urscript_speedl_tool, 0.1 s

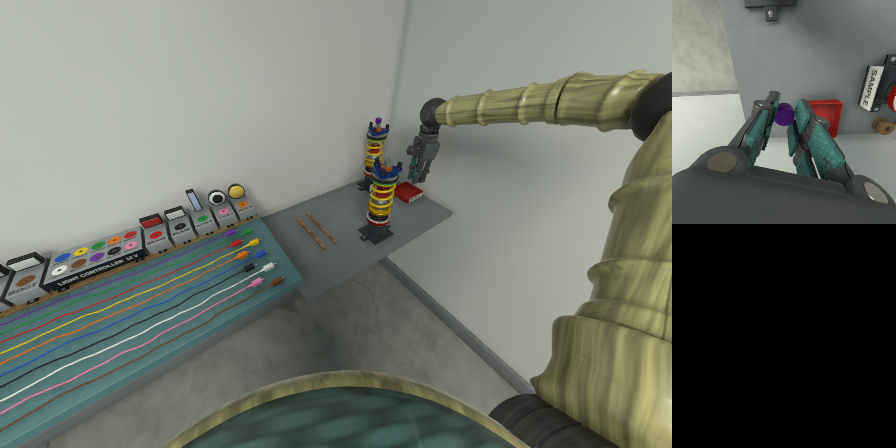R 315 447 772, 0 100 2, -28 -1 96, 22. Base. Camera 1343, 0 67 74, 100 0 0

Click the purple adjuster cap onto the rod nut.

speedl(in_tool([0.074, -0.033, -0.260, 0.00, 0.00, 0.00]), a=5)
rq_move(230)
set_base([0.000, 0.000, 0.00])
